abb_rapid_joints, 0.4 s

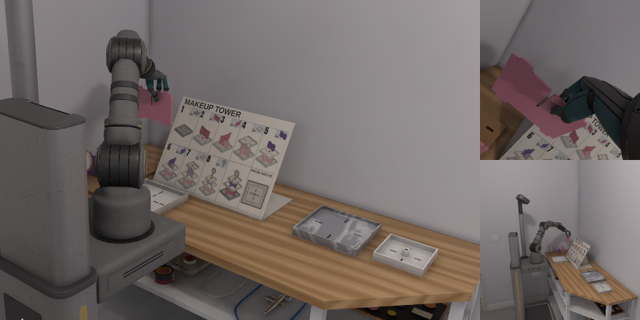R joints -39 29 5 75 -47 48 68, 541 326 271, 18 0 -98, 98 -3 18, 0, tips 13 33 103, 18 43 106, 3 43 105. Torso joints 568. Base. Camera -763 -842 736, 79 51 -36, 56 -83 6
MoveAbsJ [-39.3,29.1,4.6,75.1,-46.8,48.3,68.4], vmax, fine, tool0;
g_MoveTo 0.0;
Set_thumb [13.1,32.7,103.0];
Set_index [17.9,42.6,105.5];
Set_middle [3.0,43.3,104.6];
Set_torso [567.8];
Set_base [0.0,0.0,0.0];

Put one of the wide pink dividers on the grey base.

MoveAbsJ [-28.1,13.5,4.3,89.2,-38.6,41.7,54.7], vmax, fine, tool0;
Set_thumb [22.9,77.0,63.9];
Set_index [12.9,4.1,74.4];
Set_middle [5.4,24.2,91.4];
Set_base [0.0,-0.1,0.0];
